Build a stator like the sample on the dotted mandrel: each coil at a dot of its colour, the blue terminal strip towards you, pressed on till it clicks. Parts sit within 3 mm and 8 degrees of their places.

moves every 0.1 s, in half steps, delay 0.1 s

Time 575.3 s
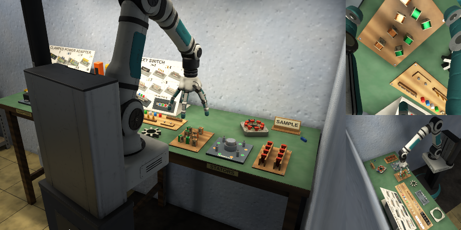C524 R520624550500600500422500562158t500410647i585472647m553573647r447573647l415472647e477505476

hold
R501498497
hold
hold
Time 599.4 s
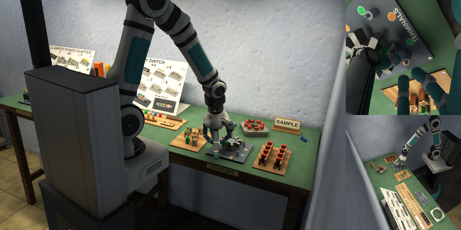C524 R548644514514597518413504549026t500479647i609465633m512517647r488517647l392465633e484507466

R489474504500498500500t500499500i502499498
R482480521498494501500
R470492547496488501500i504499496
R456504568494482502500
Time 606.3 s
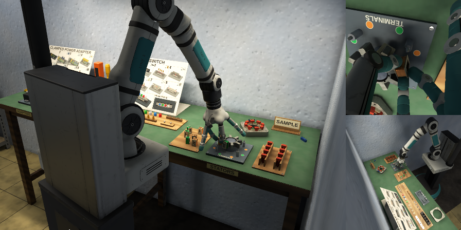C524 R550646521520598501474504597018t500484646i594470644m508513645r489516648l402469641e487510474

Rt500496500i504499498m502503500r498502499l498499499
Rt500496500i503499498
Rt500496500m501502500r498502500
Rt500496501l499500499
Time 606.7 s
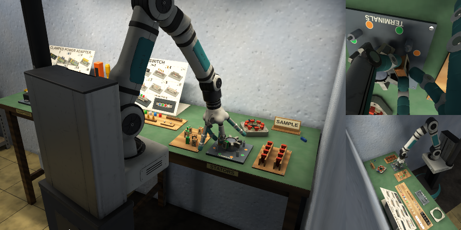C524 R550646521520598501474504597023t500482645i597469642m510515645r487517647l400468640e487510474

R499498498
R485496501
R472494504t500497501
R469496509t500500501i507497495l495498496
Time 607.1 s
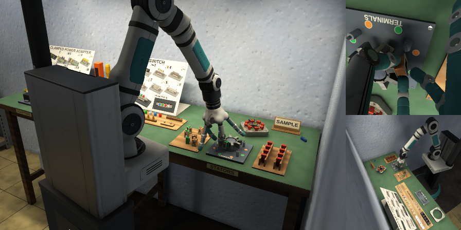C524 R549646521520598502474504597025t500479646i596469643m510515645r487518647l403469642e486509473

R479498514t500501500i511496492m501501501r501499500l490496492
R491498518l490496493
R500498519i506498495m502501501l485495488
R511498513i507498494l489497491
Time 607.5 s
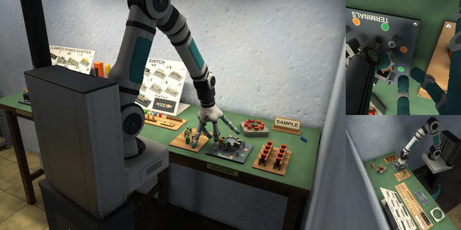C524 R545646524521598501474504597025t500479647i603466638m511516646r487517647l400467640e484509474

R518498504i507498493l493498493
R521494499i507498494l497499497
R516492497500500500500l498499498
hold
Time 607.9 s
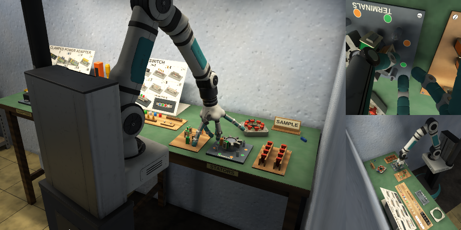C524 R548645526520598501474504597025t500479646i611464630m512516646r487517647l389464630e486510475

hold
Rt500498501
hold
R501496497t500496501m501501500r500501499
R497488499
R489478500r499501500
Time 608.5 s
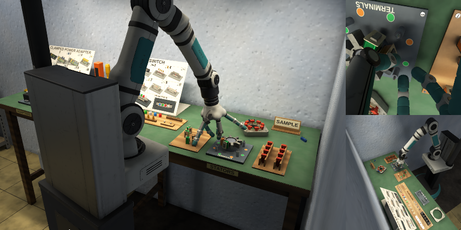C524 R549644526520598501474504597026t500479646i612464630m513517646r488517646l388463630e486509475

R479474501500502500500t500499500
R467478503500506500500t500501500
R440492510499510503500i500500499
R413508518498514505500
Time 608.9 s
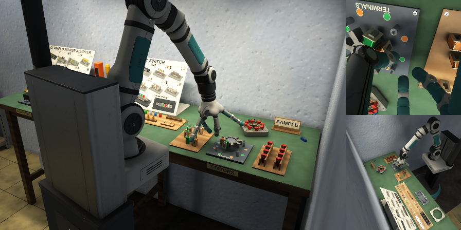C524 R545640527520598501476504597028t500477647i612464630m513517646r487518647l388463630e482508473

R400514522498518505500
R399516521499518504500
R419512516499514504500i500500501
R444508509499510504500i501500500
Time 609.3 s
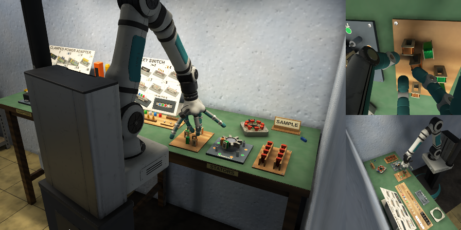C524 R525643531518598497488505599028t500478647i612464629m513517646r487518647l388463630e476507474

R472504504
hold
hold
Ri502499498
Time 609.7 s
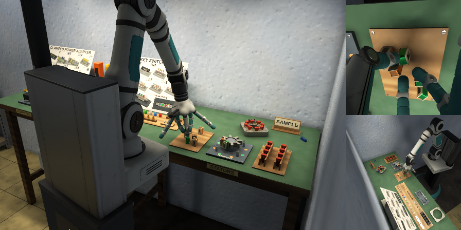C524 R517644533516599496493506600028t500478647i612464630m513517646r487518647l388463630e474507475

R499500498i502499498
R501514497501502502500
R501530497
R501534497503502501500
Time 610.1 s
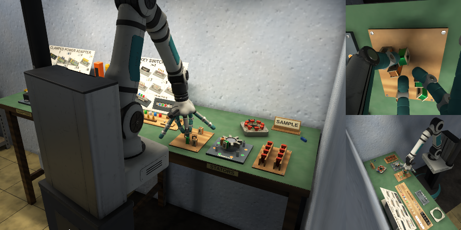C524 R517645533515599496493505600028t500478647i613463629m513517646r487518647l388463630e475507476

R501528497
R501514497
R499504498
hold
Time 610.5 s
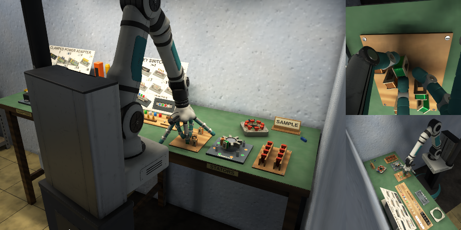C524 R517651533515599496494504600028t500478647i613463629m513517646r487518647l388463630e478509480

Rt500502500m499499500r501499500
Rt500505500m497497500r503496500
Rt500505500
Rt500505500m497496500r503496500
